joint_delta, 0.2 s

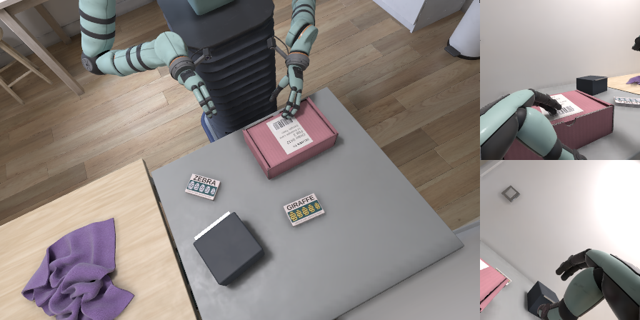R joints -3 36 -34 139 -22 -66 85, 402 -179 162, 71 7 -70, 71 -7 70, 50, tips 13 8 104, 18 70 105, 4 70 105. L joints 4 14 -29 112 32 -42 49, 415 1 67, 16 -73 -67, -96 4 -28, 75, tips 12 4 104, 18 -83 105, 5 -84 105. Torso joints 284. Base. Camera 843 -227 705, -46 8 -88, 43 89 -14

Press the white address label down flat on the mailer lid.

R500499500499500500500501t500500500i500501500m500500500 L504499503508506481509499t500500501i500500501m498503501 B500500500
